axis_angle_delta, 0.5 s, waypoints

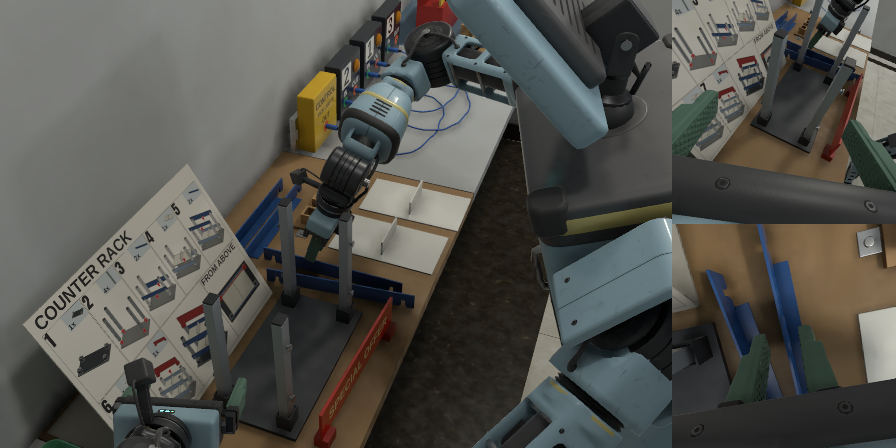R 480 -247 59, 30 -8 -95, -26 -97 0, 27. L 551 266 264, 5 -91 -40, -100 -5 -1, 110. Base. Camera 294 826 986, 10 -78 -62, -99 -13 -1

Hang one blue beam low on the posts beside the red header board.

right position: 0.7 -0.1 -3.9; rotation: 0.06 -0.45 0.89 1.1
left position: 0.0 0.0 0.0
base: 0.0 0.0 0.0
